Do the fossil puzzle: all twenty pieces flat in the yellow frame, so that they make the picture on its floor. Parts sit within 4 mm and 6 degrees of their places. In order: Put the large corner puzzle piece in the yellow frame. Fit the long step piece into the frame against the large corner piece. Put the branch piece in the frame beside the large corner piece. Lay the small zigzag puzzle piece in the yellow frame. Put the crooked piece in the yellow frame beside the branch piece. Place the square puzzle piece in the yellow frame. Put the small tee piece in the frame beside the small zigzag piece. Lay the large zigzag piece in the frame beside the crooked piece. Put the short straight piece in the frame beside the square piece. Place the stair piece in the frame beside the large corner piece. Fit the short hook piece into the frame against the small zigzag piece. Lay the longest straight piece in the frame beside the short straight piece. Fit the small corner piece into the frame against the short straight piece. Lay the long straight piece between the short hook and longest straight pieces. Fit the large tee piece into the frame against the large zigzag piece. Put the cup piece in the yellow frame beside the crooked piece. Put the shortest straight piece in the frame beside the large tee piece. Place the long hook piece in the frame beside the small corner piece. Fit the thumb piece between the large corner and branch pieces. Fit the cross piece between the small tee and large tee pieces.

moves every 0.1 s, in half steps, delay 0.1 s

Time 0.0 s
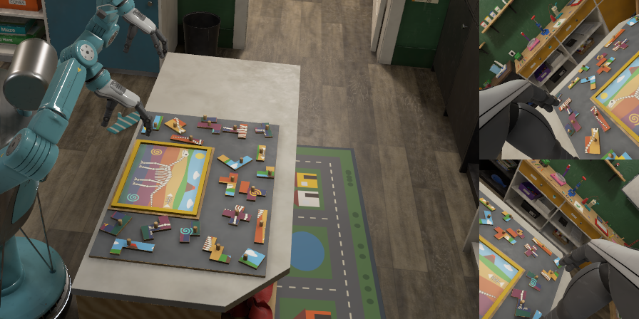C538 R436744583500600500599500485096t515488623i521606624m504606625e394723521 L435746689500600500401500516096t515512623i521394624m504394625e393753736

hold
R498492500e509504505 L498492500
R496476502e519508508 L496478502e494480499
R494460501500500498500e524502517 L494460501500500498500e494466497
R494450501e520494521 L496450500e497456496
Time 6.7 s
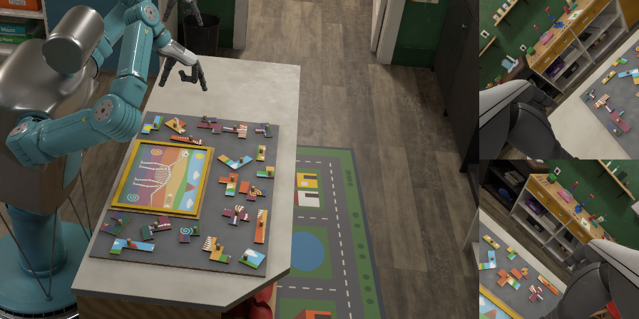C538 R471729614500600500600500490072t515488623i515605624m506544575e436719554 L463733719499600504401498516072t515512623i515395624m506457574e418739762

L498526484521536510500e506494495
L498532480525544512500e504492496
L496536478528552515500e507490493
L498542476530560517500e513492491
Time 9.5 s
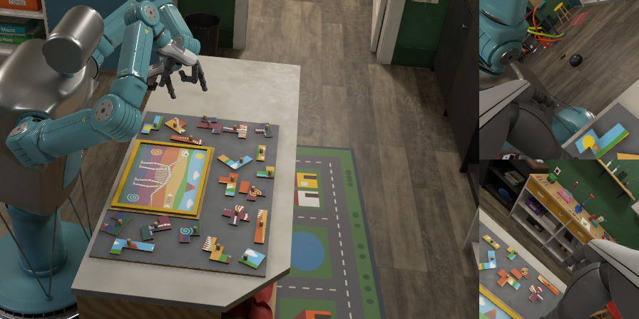C538 R471729614500600500600500490072t515488623i515605624m506544575e436719554 L442788694500600500600500490072t515512623i515395624m506457574e433729748

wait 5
R515500513500494500500t500503501i500492502e498496504 L500514500t500497501i500508502
R535500527500486500500t500508502i500486502e504496518 L500526500t500492502i500514502
R555500545500478500500t500511501i500484501e511502535 L500532500t500489501i500516501
R570500557500472500500t500511501i500488500e517506551 L500532500t500489501i500512500
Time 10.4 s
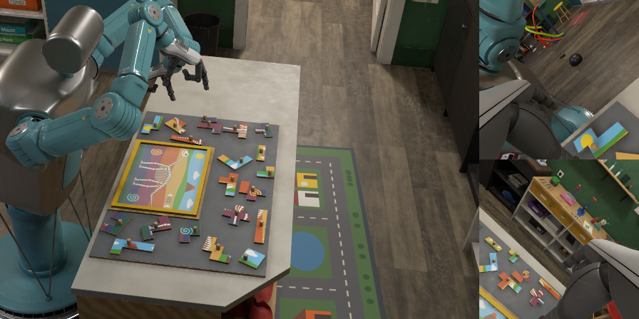C538 R476729617500600500600500497062t515493624i515595626m506544575e437719558 L442791694500600500600500490062t515507624i515405626m506457574e434731748

R587502570500464500500t500510500i500490500 L500532500t500490500i500510500
R594500575500460498500t500510500i500488500 L500530500t500490500i500512500
R585502570500464498500t500510500i500489500 L500528500t500490500i500512500
R574500559502470498500t500510500i500489500 L500522500t500490500i500511500
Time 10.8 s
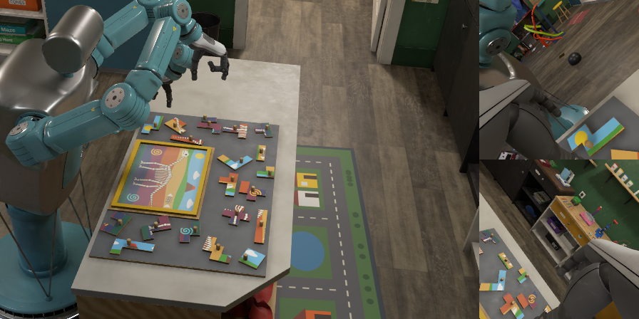C538 R494729632499600499597501523041t515506625i515580626m506544575e440720575 L442798694500600500600500490041t515494625i515420626m506457574e436733747

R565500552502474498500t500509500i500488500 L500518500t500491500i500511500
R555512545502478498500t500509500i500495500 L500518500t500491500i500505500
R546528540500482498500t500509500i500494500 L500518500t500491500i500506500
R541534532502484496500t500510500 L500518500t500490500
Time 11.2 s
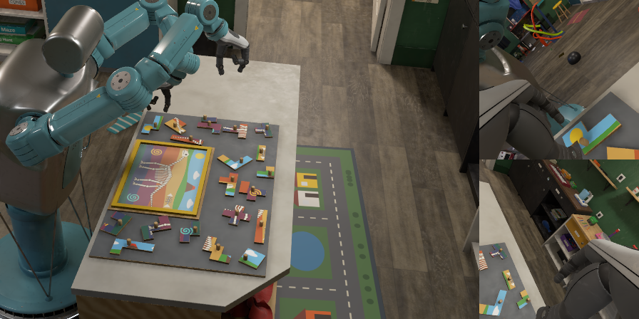C538 R506731642499600500592501540025t515517625i515569626m506544575e438721594 L442802694500600500600500490025t515483625i515430626m506457574e437735747

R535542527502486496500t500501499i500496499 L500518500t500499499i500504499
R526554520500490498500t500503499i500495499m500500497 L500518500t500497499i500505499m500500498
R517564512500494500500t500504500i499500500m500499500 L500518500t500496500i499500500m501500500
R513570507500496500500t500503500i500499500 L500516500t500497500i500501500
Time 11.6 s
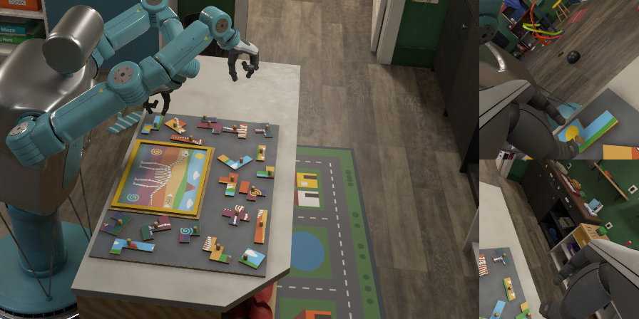C538 R513741647500600500588500548017t515522624i516564625m506544573e440727598 L442806694500600500600500490017t515478624i516435625m506457573e437737747

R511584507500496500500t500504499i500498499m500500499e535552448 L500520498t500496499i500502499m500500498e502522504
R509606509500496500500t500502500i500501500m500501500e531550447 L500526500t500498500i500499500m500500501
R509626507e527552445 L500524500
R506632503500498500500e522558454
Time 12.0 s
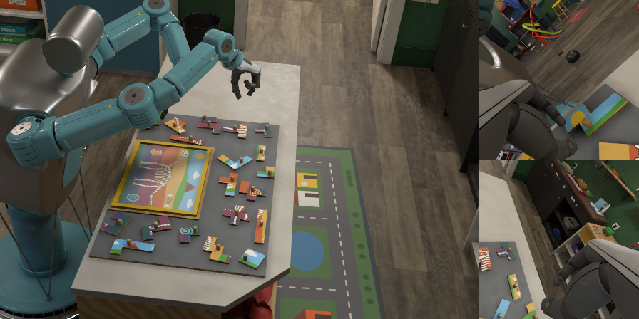C538 R515762649500600500586500550013t516527624i515564625m506544573e446738587 L442811694500600500600500490012t516474624i516435625m506457573e439741747

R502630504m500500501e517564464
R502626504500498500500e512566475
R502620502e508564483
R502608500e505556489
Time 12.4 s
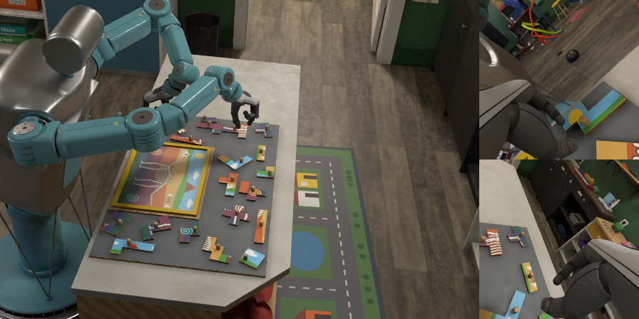C538 R516789650500600499586500551013t516527624i515566625m506544574e449751581 L442812694500600500600500490013t516473624i515434625m507457575e439741747

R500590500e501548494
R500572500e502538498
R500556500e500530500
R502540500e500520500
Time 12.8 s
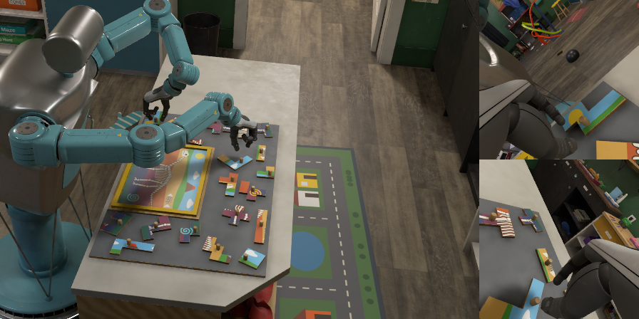C538 R516807650500600499586500551013t516527624i515566625m506544574e450760580 L442812694500600500600500490013t516473624i515434625m507457575e439741747

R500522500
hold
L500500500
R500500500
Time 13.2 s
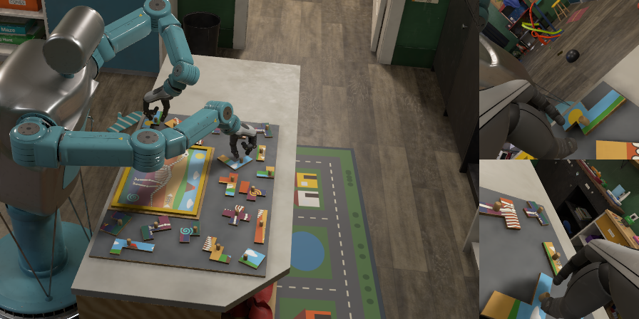C538 R516812650500600499586500551013t516527624i515566625m506544574e450761580 L442811694500600500600500490013t516473624i515434625m507457575e439741747

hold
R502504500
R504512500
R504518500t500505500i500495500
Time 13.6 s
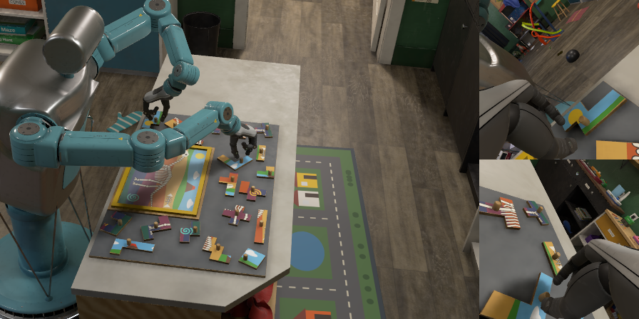C538 R516813650500600500586500551013t516527624i515566625m506544574e450762581 L442812694500600500600500490013t516473624i515434625m507457575e439741747

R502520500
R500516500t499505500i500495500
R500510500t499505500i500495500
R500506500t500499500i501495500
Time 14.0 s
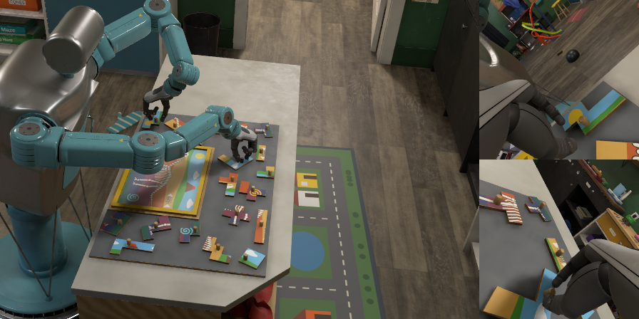C538 R517816650500600499586500551005t515532625i515560626m506544574e450764581 L442812694500600500600500490013t516473624i515434625m507457575e439741747

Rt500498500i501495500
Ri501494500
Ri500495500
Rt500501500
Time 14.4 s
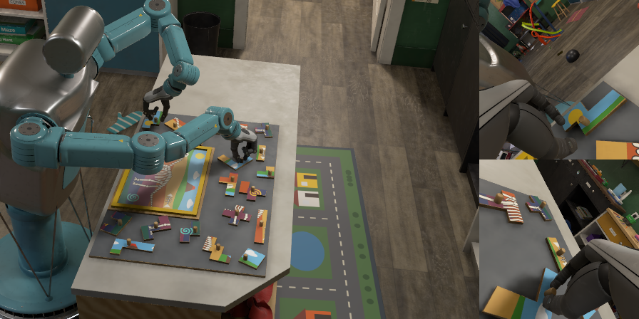C538 R517816650500600499586500551005t515530625i516555626m506544574e450764581 L442812694500600500600500490013t516473624i515434625m507457575e439741747

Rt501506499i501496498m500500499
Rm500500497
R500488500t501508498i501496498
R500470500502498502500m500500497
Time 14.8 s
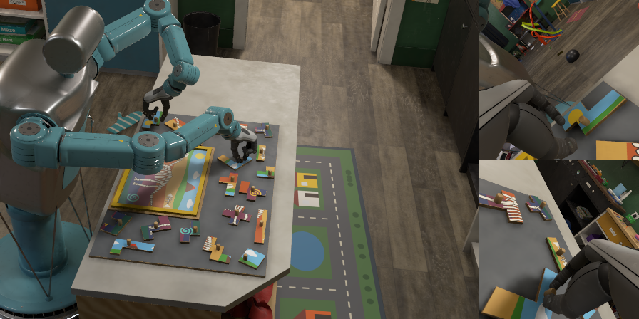C538 R517816649500600499586500551003t515532625i517555625m506544572e450764581 L442812694500600500600500490013t516473624i515434625m507457575e439741747

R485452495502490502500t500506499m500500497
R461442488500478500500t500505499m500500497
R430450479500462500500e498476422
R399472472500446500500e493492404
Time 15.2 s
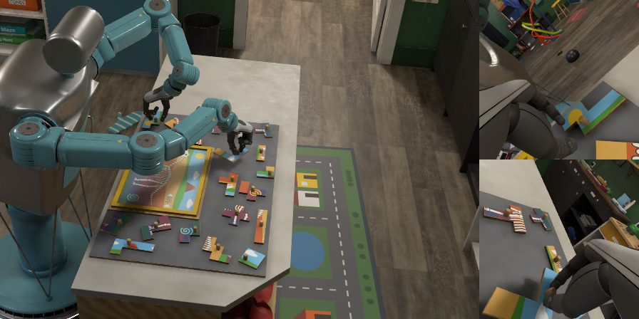C538 R509805647500600500577500564002t515532625i517555626m506544569e450759571 L442812694500600500600500490013t516473624i515434625m507457575e439741747

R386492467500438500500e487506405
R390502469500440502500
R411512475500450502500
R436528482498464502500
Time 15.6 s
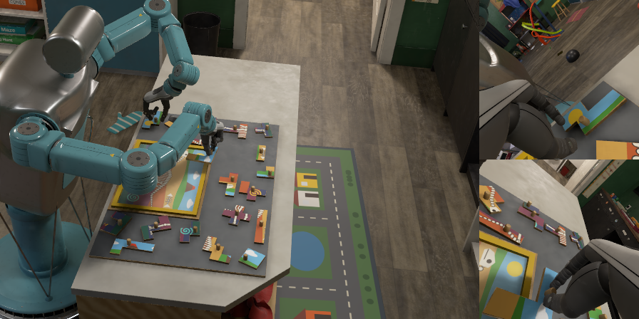C538 R487805641501600500545499589002t515532625i517555626m506544568e446761554 L442812694500600500600500490013t516473624i515434625m507457575e439741747

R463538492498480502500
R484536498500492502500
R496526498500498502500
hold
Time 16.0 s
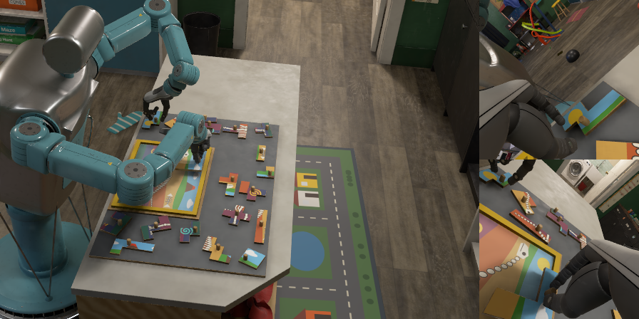C538 R482812640500600500536500593002t515532625i517555626m506544568e445766551 L442812694500600500600500490013t516473624i515434625m507457575e439741747

hold
hold
R500502500498502502500 L497502514
R498504500 L495504527
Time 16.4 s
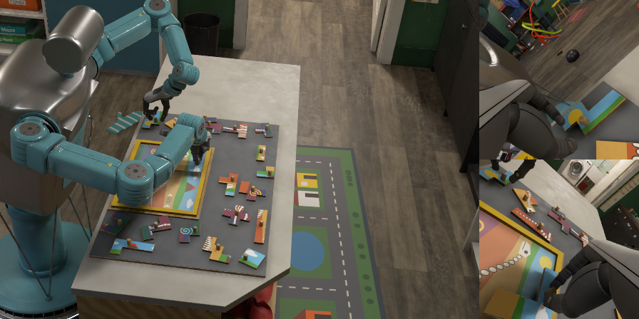C538 R482812640499600500537501593002t515532625i517555626m506544568e445766552 L442812695500600500600500490013t516473624i515434625m507457575e438741748

R498504500498502500500 L493506533498500500500
R498504500 L495504529
R500506500 L498502518
R500508500 L501502506
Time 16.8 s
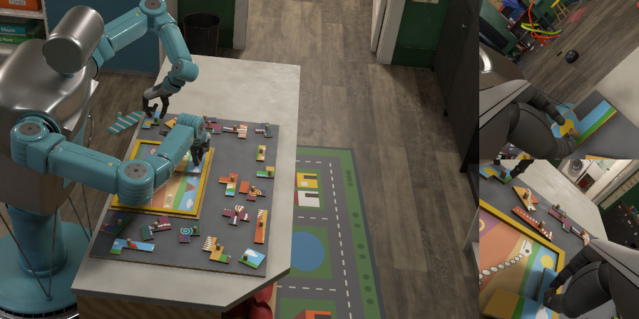C538 R482813640499600499538502593002t515532625i517555626m506544568e445766552 L440812700500600499600500490013t516473624i515434625m507457575e433743753

R502510500 L500506500
R502508500 L500510500t500497500i500502500
R500506500 L500514500t500495500i500504500
R502504500 L500516500i500505500
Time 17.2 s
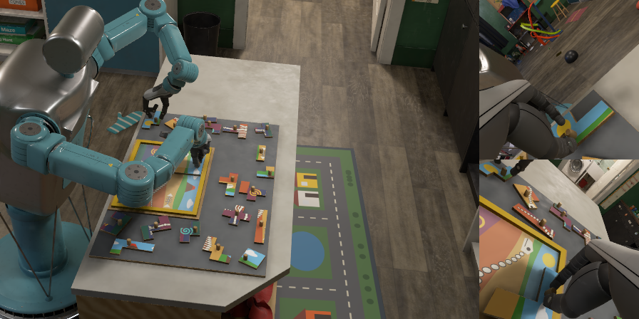C538 R482815640499600499538502593002t515532625i517555626m506544568e445767552 L441814701500600499600500490010t516471624i515435625m507457575e434744753

R502504500 L500514500t499495500i500505500
R502502502 Lt499496500i500505500
L500502500t500496500i501505500
Lt500495500i501505500
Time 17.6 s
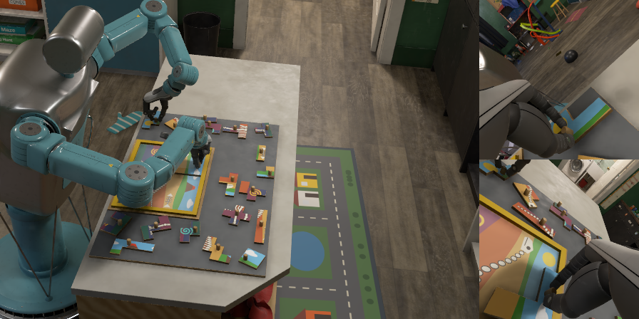C538 R482815640499600499538502593002t515532625i517555626m506544568e445767552 L441816701500600500600500490002t515466625i516441626m507457575e434745752

Lt500499500i500501500
Lt500496498i500504498m500500498
Lm500500497
Lt501494499i501506499m500500497
Rt500504499i500496499 L500498500m500500497
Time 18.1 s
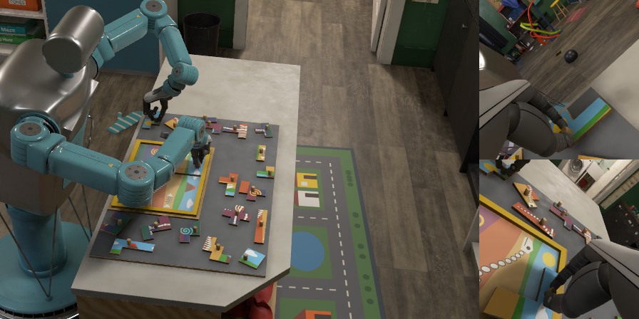C538 R482815640499600499538502593002t515532625i517555626m506544568e445767552 L441816701500600500600500490001t515465624i516442625m507457572e434745752

Rt500501500i500499500 L500478500m500500497
R500502500t500499500i500501500 L502458498500496500500e492478501
Rt500499500i500501500 L509446489500480500500
R500498498t500498500i500502500 L516446478500460500500
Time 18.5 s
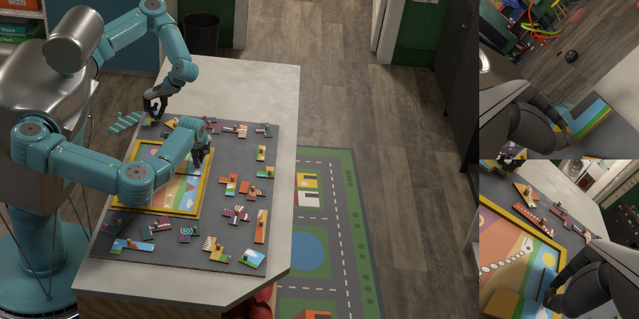C538 R482815640499600499538501593004t515531625i516556626m506544568e445768552 L441810700500600500600500493001t515465625i516442626m507457569e433741753

R500480500t500497500i500503500 L525464467500438500500
R500462496500502500500t500495500i499508500m500500501 L532484459500420500500
R502460478500514500500i499509500m500500502e496470478 L536496456500412500500
R503466451500530500500t500499500m500499504e486468455 L536500454500412500500
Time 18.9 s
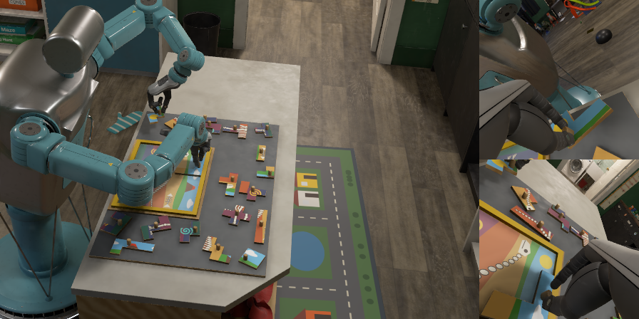C538 R482810639499600499539501592010t515527625i516561626m506544569e445764550 L447804693500600500591500541001t515465625i516442626m507457569e430742755

R502480417500550500500 L536500454500412500500
R501492391500566500500m500500502 L536500454498410500500
R502498379500574500500m500500502 L536500454498410498500
R502500377500578500500 L534500454500412498500
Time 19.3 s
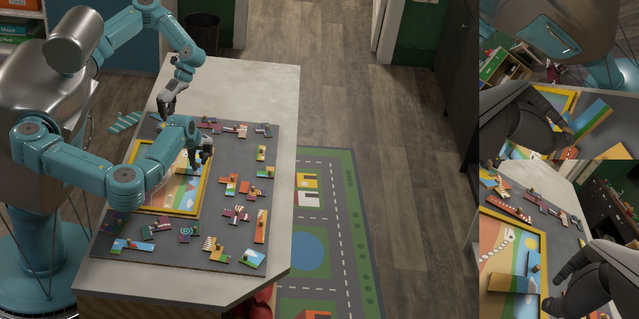C538 R483807620499600499571501570013t515527625i515566626m506543573e437761534 L454804683500600500548500588001t515465625i516442626m507457569e426743758

R502500377500578498500 L534500454500412500500
R502500377500576498500e452492444 L534500454498412498500
R503500389500568500500 L532500459500420498500e505482493
R503500403500562502500 L529500463500428498500e516480482
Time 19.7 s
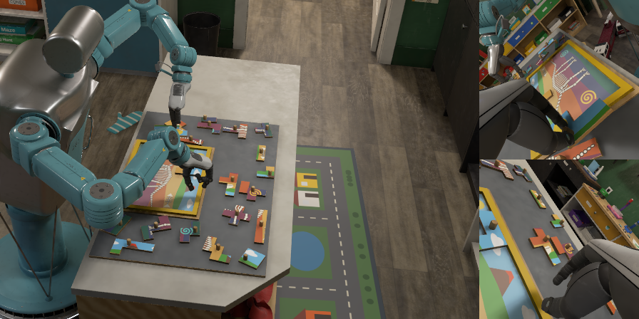C538 R483807594500600500598500521013t515527625i515566626m506543574e427760521 L462804674500600500486500599001t515465625i516442626m507457569e426740758

R502502413498556502500 L527502463500430500500e526490481
R502502421498548500500 L525502463498430500500e538508476
R501502430500544500500e487502489 L526500461498428498500e547520467
R502510438500538500500e483506486 L532498459500422498500e561516450
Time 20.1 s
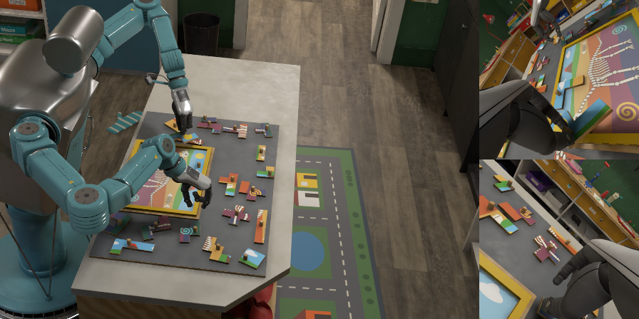C538 R484807576500600500598500483013t515527625i515566626m506543574e421760517 L467804666499600501439499579001t515465625i516442626m507457569e433741752

R501518446500532500500e483506490 L536498456498416498500e571500427
R501522466500520500500 L532498459498420498500e570490413
R501526488498508500500 L529506465500428498500e562488414
R500518500 L522520474500446500500e547498427
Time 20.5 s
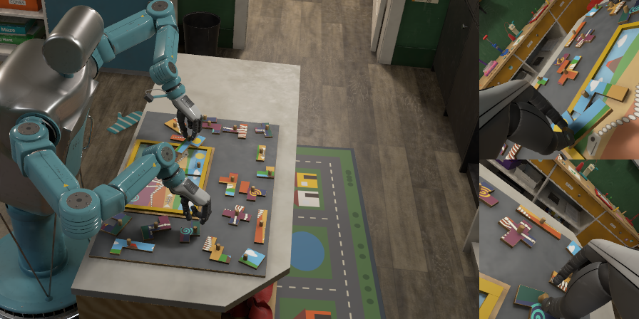C538 R484810567500600501593500463013t515527625i515566626m506543574e419761515 L474804657500600500406500534001t515465625i516442626m507457569e448740735

L512532483498466500500e531512449
L505536491500484500500
L502532498
L500518500
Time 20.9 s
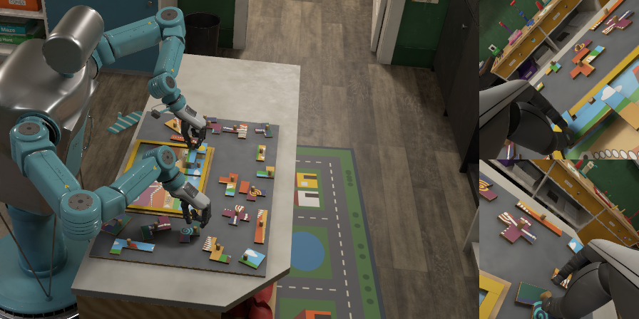C538 R484812567500600500593500463013t515527625i515566626m506543574e419762515 L477810654500600500401500512001t515465625i516442626m507457569e453743728

hold
L500500500
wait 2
L496500500498500498500
L492500499498500496500
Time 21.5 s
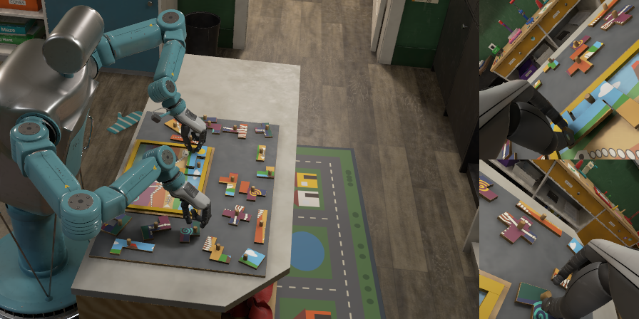C538 R484812567500600500593500463013t515527625i515566626m506543574e419762515 L476812654500600500401500513001t515465625i516442626m507457569e453743728

L494502499
L498504498500502498500
L500506500
L500508500500500500500
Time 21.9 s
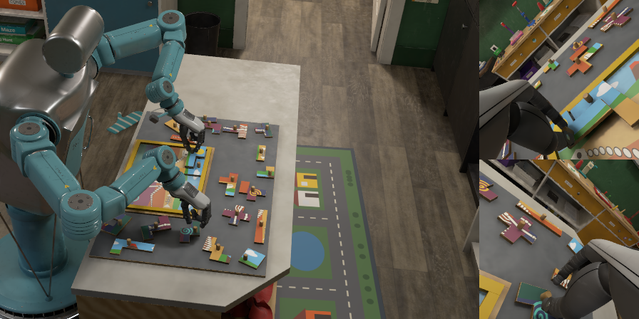C538 R484812567500600500593500463013t515527625i515566626m506543574e419762515 L476813654502600499401502513001t515465625i516442626m507457569e453744728

L500510500
L500510500
L500506500
L502504498
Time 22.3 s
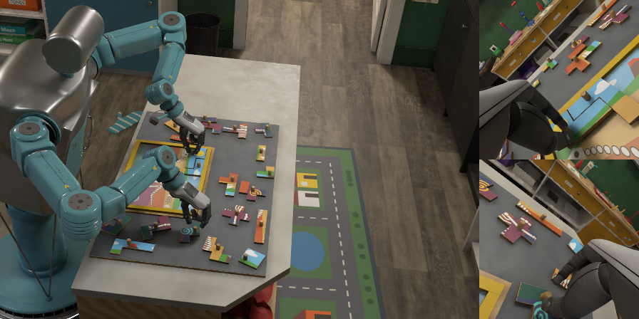C538 R484812567500600500593500463013t515527625i515566626m506543574e419762515 L476814654502600499401502513001t515465625i516442626m507457569e453745728

L504502498
hold
hold
hold
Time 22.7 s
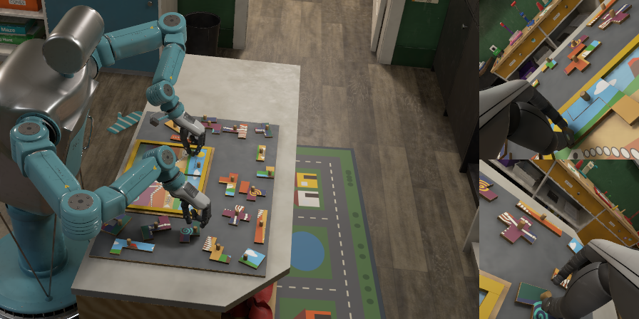C538 R484812567500600500593500463013t515527625i515566626m506543574e419762515 L476815654502600499401502513001t515465625i516442626m507457569e453746728

L500502500t500497499i500503499
Lt500499500i500501500
Lt500501500i500499500
L500496500t500502500i500498500
L500478500t500502500i500498500
L506460497500502500500t500503500i499497500e492470505
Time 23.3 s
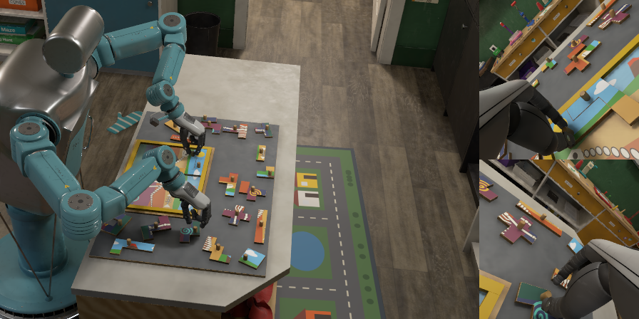C538 R484812567500600500593500463013t515527625i515566626m506543574e419762515 L476814654502600499401502513003t515467625i516441626m507457569e453745728

L526458477500514500500t500507499i499493499m500500502
L554470455502530500500i499493499
L580486432502544502500t500504499m500500502
L596496418500554502500t500501500i500498500m499500502e521506450
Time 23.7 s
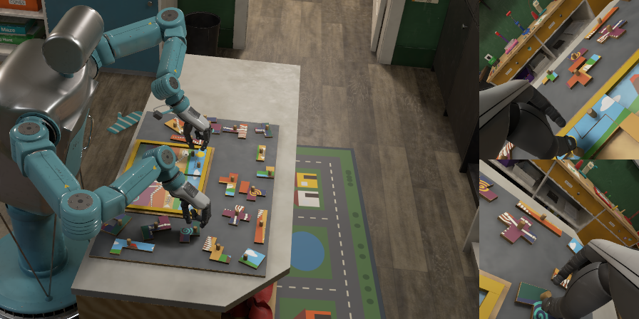C538 R484812567500600500593500463013t515527625i515566626m506543574e419762515 L484807647501600500404501527012t515473624i515434625m507457571e454741724

L596500416500554500500m499500502e524512439
L589502423500550500500m500500502e524516433
L574508436500540500500m500500502
L558516452498532498500
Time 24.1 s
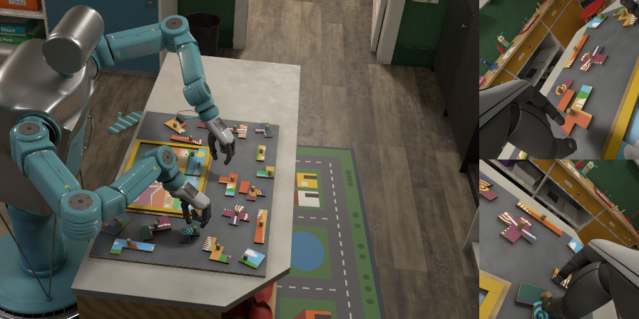C538 R484812567500600500593500463013t515527625i515566626m506543574e419762515 L503807630500600501420499560013t515473624i515433625m506457573e459744711

L533524471498520498500
L515528488
L504518498
L500508500500500500500
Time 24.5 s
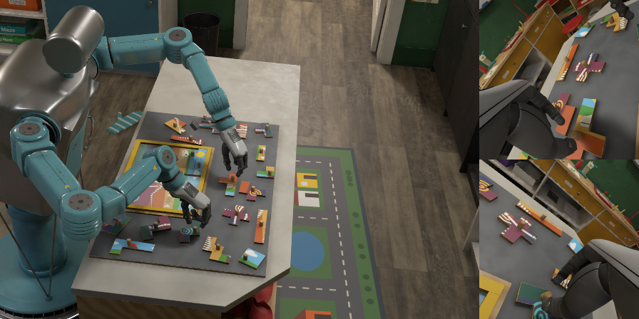C538 R484812567500600500593500463013t515527625i515566626m506543574e419762515 L509812625500600500428500570013t515473624i515433625m506457574e460749706

hold
hold
L500506500
L500514498t500497500i500503500
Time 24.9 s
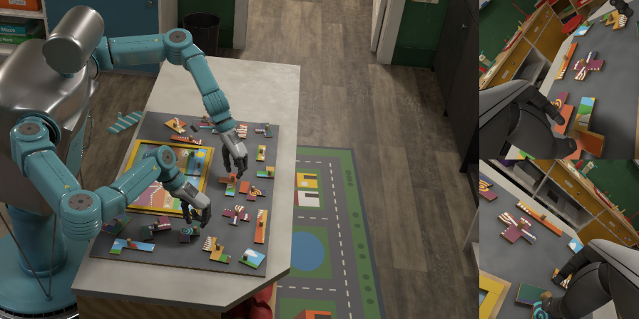C538 R484812567500600500593500463013t515527625i515566626m506543574e419762515 L509812625500600500428500570013t515473624i515433625m506457574e460750706

L500518498t500495500i500505500
L500518500t500495500i500505500
L500514500t500495500i500506500
Lt500495500i501506500
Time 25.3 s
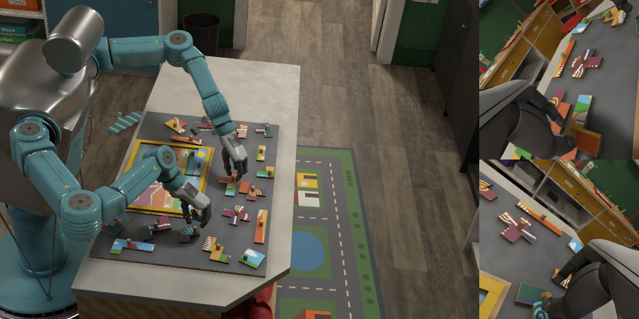C538 R484812567500600500593500463013t515527625i515566626m506543574e419762515 L509816625500600500428500569006t515469624i515438626m506457574e461752706

L500502500t500495500i501506500
Lt500495500i501506500
Lt500497499i500504499
Lt500497498i500505498m500500497
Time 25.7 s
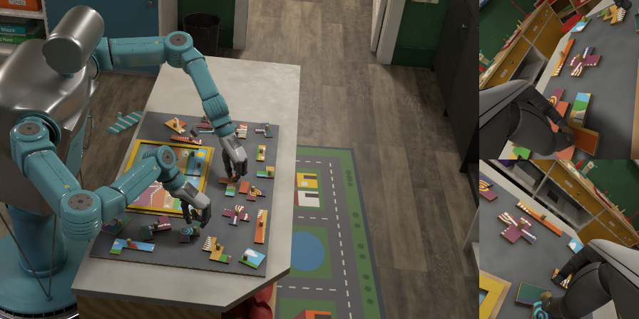C538 R484812567500600500593500463013t515527625i515566626m506543574e419762515 L509816625500600500428500569001t515465625i516442627m506457574e461752706

hold
Li501504498m500500497
L500496500t501496499m500500497
L500480500
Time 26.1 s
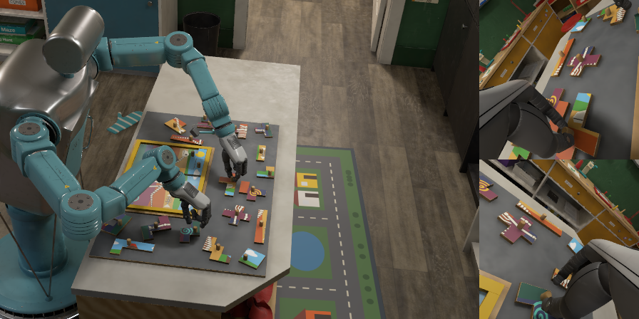C538 R484812567500600500593500463013t515527625i515566626m506543574e419762515 L509816625500600500428500569001t515466624i516443625m506457571e461752706

L498462502500496500500e496472502
L485448512500484500500
L466444525500468500500
L446460543500448500500
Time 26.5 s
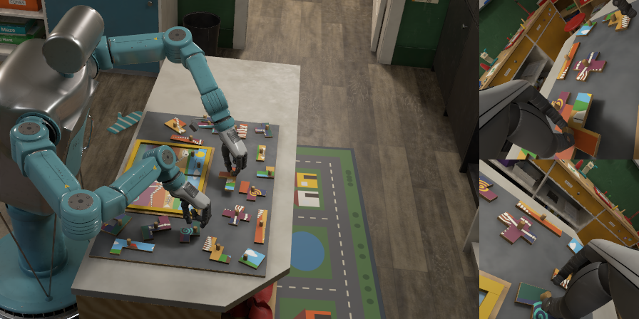C538 R484812567500600500593500463013t515527625i515566626m506543574e419761515 L507808627500600500423500564001t515466624i516443625m506456569e459744709

L429482557500430500500
L420496562500420500500e488466517
L418500564500418502500e490468505
L416500567500416502500e494474497
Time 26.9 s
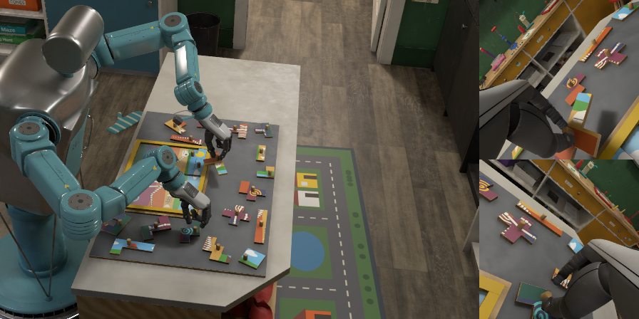C538 R484812567500600500593500463013t515527625i515566626m506543574e419762515 L492804638501600500402501518001t515466624i516443625m506456569e456736714

L414500569500414502500e497480486
L416500567502416502500
L418502564502420502500
L425502558502426502500e500486480
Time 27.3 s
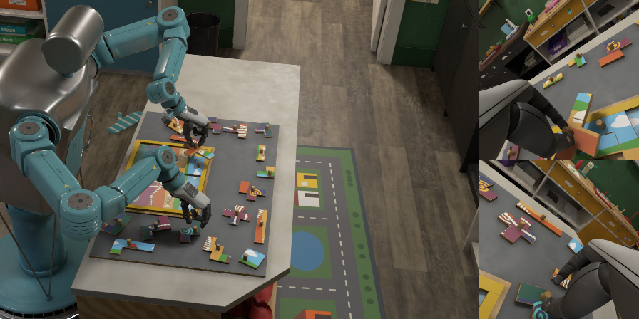C538 R484812567500600500593500463013t515527625i515566626m506543574e419761515 L474804653501600499409500459001t515466624i516443625m506456569e456734712

L435504551502436502500e491462473
L457520532502458504500e491464471
L477536516502478504500e502494478
L492540505e508514481
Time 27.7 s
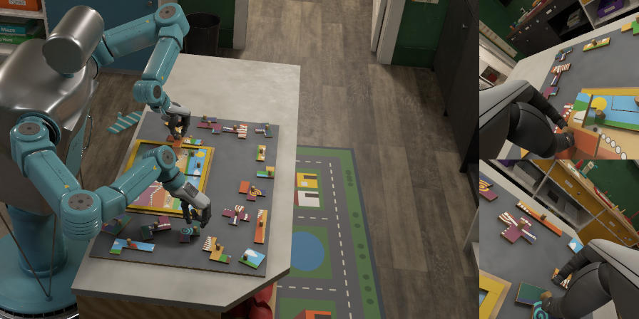C538 R484812567500600500593500463013t515527625i515566626m506543574e419762515 L463806662501600499431500427001t515466624i516443625m506456569e455729707

L498534500
L500518500
L500506500
hold
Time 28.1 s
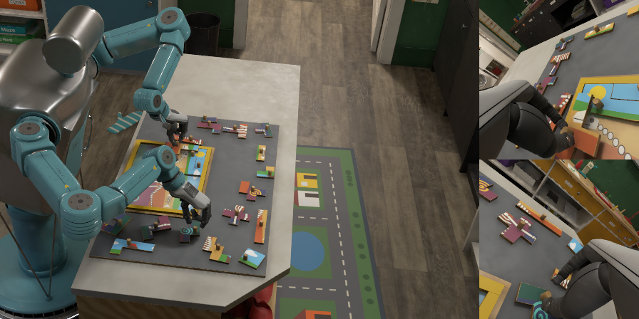C538 R484812567500600500593500463013t515527625i515566626m506543574e419762515 L463812662500600500433500426001t515466624i516443625m506456569e456731706

hold
R500508498 L496502502498498498500
R502516496t501504500i500496500 L496504502498496498500
R500520498t500507500i500494500 L498504502
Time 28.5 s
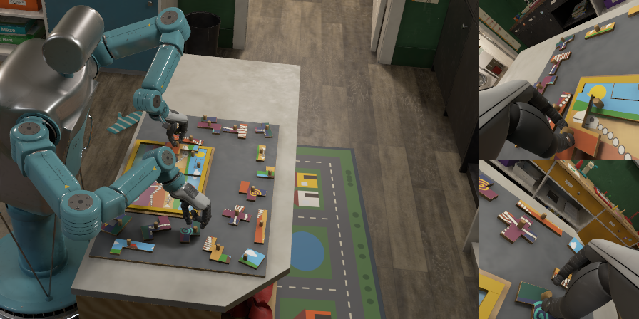C538 R484814567500600500593500463012t515528625i515566626m506543574e419762515 L462812662501600499434500425001t515466624i516443625m506456569e456732706

R500518500i500494500 L500504500
R500512500t500506500i501493500 L500506500
R500506500t500506500i501493500 L500508500
Rt500506500i501493500 L500508500
